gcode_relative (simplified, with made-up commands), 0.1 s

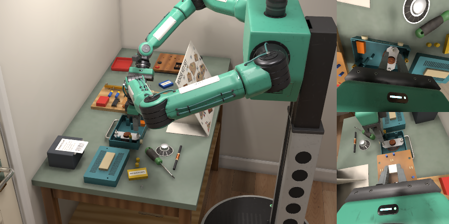R 597 -162 132, 7 70 -71, 99 -11 0, 23. L 576 14 82, 0 0 -100, 11 99 0, 25. Base. Camera 278 1639 1245, 8 -83 -55, -100 -10 0

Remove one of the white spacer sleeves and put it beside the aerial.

T1 G91 G1 X0.0 Y0.0 Z0.0 A0.0 B0.0 C0.0 S0.0
T2 G91 G1 X-0.1 Y1.0 Z-7.0
